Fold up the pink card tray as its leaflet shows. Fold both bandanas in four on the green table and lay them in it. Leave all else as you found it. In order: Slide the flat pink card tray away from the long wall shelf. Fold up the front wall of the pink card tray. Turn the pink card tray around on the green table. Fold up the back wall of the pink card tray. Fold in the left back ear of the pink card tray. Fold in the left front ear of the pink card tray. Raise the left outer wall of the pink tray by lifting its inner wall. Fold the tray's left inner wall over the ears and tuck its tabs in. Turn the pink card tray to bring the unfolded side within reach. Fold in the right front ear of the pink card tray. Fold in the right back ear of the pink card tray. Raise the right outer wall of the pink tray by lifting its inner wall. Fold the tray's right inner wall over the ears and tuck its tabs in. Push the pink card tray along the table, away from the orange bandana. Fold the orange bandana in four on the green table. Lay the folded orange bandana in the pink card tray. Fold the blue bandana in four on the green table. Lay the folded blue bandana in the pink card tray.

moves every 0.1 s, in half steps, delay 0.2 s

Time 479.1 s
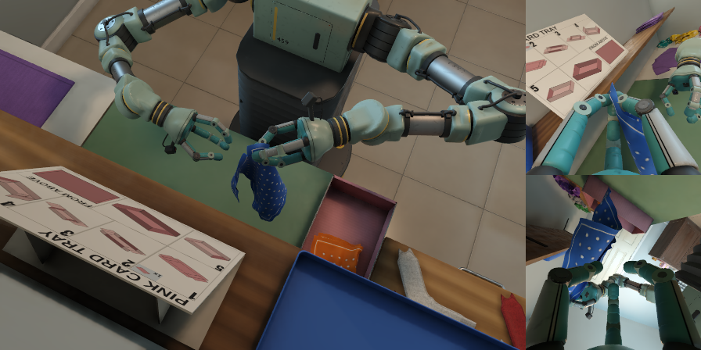C567 R477745374588522458543500590036t500474647i522513647m478513647e401750462 L498702349403507475475500597000t500506648i502493648m493496648e625693368

R520506505
R521508502
R521506502
R521506499
R520506496
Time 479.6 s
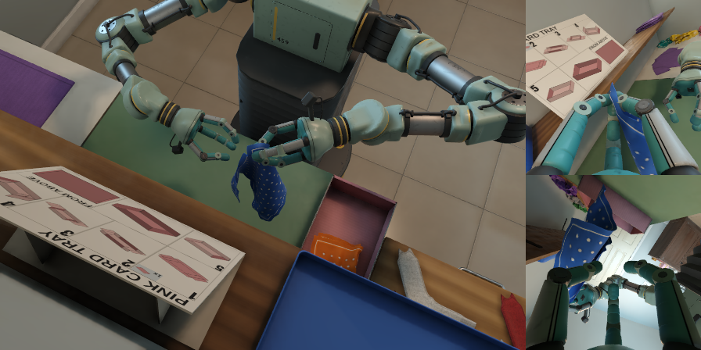C567 R481747374588522458543500590036t500473647i522513647m477513647e402751462 L498702349403507475475500597000t500506648i502493648m493496648e625693368

R521506495
R521504493
R521504488
R519502485
R515502483
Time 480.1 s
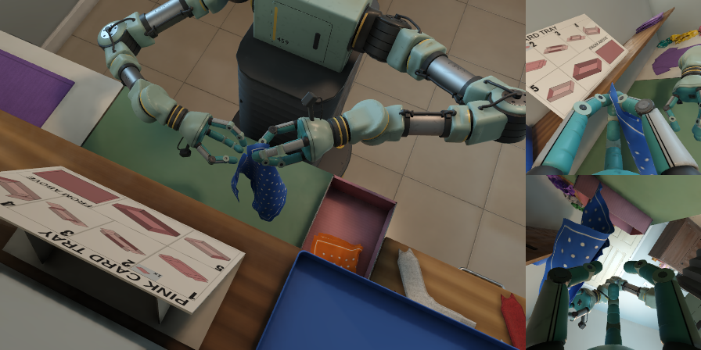C567 R486749373588522458543500590036t500473647i522513647m477513647e403753459 L498702349403507475475500597000t500506648i502493648m493496648e625693368

R512500481
R508498479
R506498479
R510498480
R513500484
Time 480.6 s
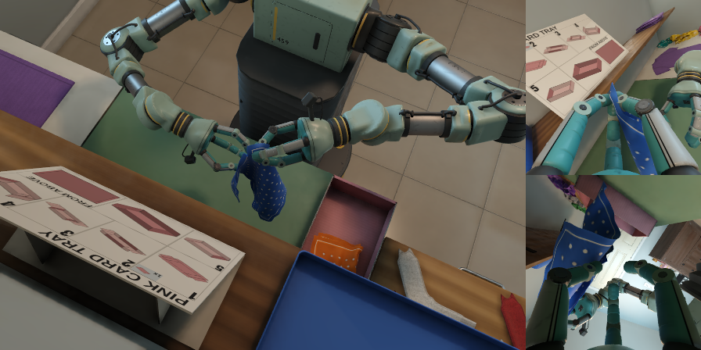C567 R489750368588522458543500590036t500473647i522513647m477513647e405753454 L498702349403507475475500597000t500506648i502493648m493496648e625693368

R516498486
R517498488
R518498491
R520500492
R519498494
